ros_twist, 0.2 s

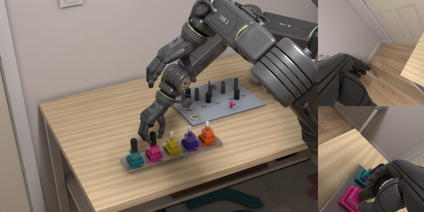R 582 2 79, -1 -2 -100, 67 74 -3, 25, tips 12 21 105, 20 58 106, 5 58 105, -8 34 51, -18 33 46. L 433 217 412, 0 0 -100, -93 -38 0, 81, tips 13 10 103, 18 -89 104, 3 -90 105, -11 -90 102, -24 -88 86. Base. Camera 35 1256 993, 33 -80 -51, -93 -36 -4

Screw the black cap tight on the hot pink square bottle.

right_twist: {linear: {x: 0.002, y: 0.003, z: -0.002}, angular: {x: -0.04, y: 0.01, z: 1.68}}
right_gripper: {position: 0.025}
right_thumb: {thumb_x: 0.000, thumb_y: 0.000, thumb_z: 0.000}
right_index: {index_x: 0.000, index_y: 0.000, index_z: 0.000}
right_middle: {middle_x: 0.000, middle_y: 0.000, middle_z: 0.000}
right_ring: {ring_x: 0.000, ring_y: 0.000, ring_z: 0.000}
right_little: {little_x: 0.000, little_y: 0.000, little_z: 0.000}
left_twist: {linear: {x: 0.000, y: 0.000, z: 0.000}, angular: {x: 0.00, y: 0.00, z: 0.00}}
left_gripper: {position: 0.081}
left_thumb: {thumb_x: 0.000, thumb_y: 0.000, thumb_z: 0.000}
left_index: {index_x: 0.000, index_y: 0.000, index_z: 0.000}
left_middle: {middle_x: 0.000, middle_y: 0.000, middle_z: 0.000}
left_ring: {ring_x: 0.000, ring_y: 0.000, ring_z: 0.000}
left_little: {little_x: 0.000, little_y: 0.000, little_z: 0.000}
cmd_vel: {linear: {x: 0.000, y: 0.000}, angular: {z: 0.00}}
